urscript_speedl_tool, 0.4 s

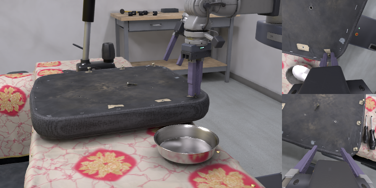R 114 261 1158, -41 88 -22, -47 0 88, 80. L 150 289 874, 0 100 0, 80 1 60, 12. Camera 378, 0 32 95, 100 1 0

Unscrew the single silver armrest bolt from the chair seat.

speedl(in_tool([0.000, 0.000, 0.000, 0.00, 0.00, 0.00]), a=5) # right
rq_move(0) # right
speedl(in_tool([0.000, 0.000, -0.002, -0.02, 0.00, -1.46]), a=5) # left
rq_move(226) # left
